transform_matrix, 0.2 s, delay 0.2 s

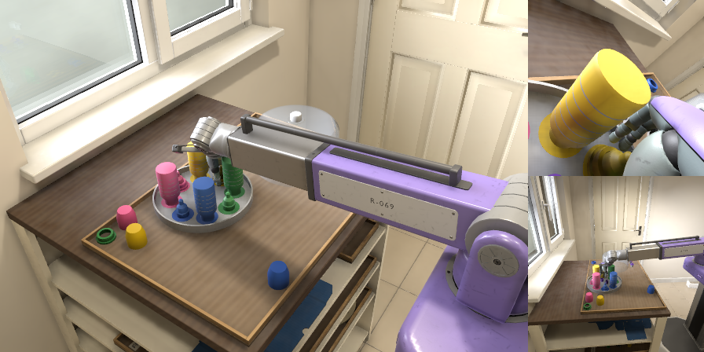R 774 -139 42, -2 -4 -100, 48 -88 2, 49, tips 15 12 122, 21 76 123, 3 76 124, -13 71 119, -27 72 108. Base. Camera 37 669 856, 47 -64 -61, -82 -57 -3
matrix: 0.877 0.479 -0.023 0.774 0.478 -0.877 -0.040 -0.139 -0.039 0.025 -0.999 0.042; gripper: 0.049; thumb: 0.015 0.012 0.122; index: 0.021 0.076 0.123; middle: 0.003 0.076 0.124; ring: -0.013 0.071 0.119; little: -0.027 0.072 0.108
base: 0.000 0.000 0.000

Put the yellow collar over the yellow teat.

matrix: 0.878 0.479 -0.019 0.774 0.478 -0.878 -0.040 -0.139 -0.036 0.027 -0.999 0.055; gripper: 0.047; thumb: 0.015 0.017 0.122; index: 0.021 0.078 0.123; middle: 0.004 0.079 0.123; ring: -0.013 0.079 0.119; little: -0.028 0.080 0.106
